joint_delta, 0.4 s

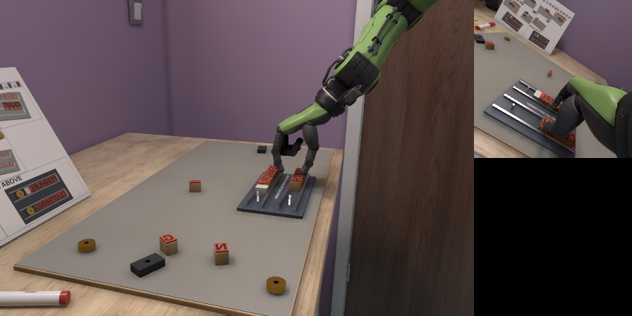R joints -41 56 116 -59 97, 300 -438 66, 8 2 -100, 62 -78 3, 19, tips 15 23 124, 15 70 126, 6 43 73, -10 40 66. Torso joints 889. Base. Camera 838 127 320, -55 -78 -29, -82 57 0

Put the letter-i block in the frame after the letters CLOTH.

R636468433468273499t500500500i500500500m500500501r500500500
